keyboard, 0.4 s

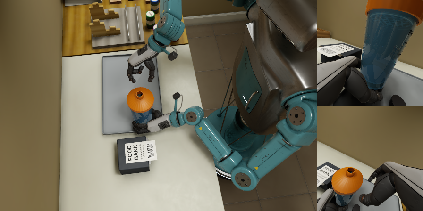R -63 897 540, 2 95 -32, -100 0 -6, 28, tips 15 16 124, 16 73 125, 6 43 73. L -66 1089 475, -62 57 54, 67 3 74, 66, tips 15 -7 124, 22 -87 125, 5 -89 125. Base. Camera 1119, 0 90 44, 100 0 0

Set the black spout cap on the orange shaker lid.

R> d1 f90 w13 k13 q1 l1 z3 thumb 0 3 0 L> x15
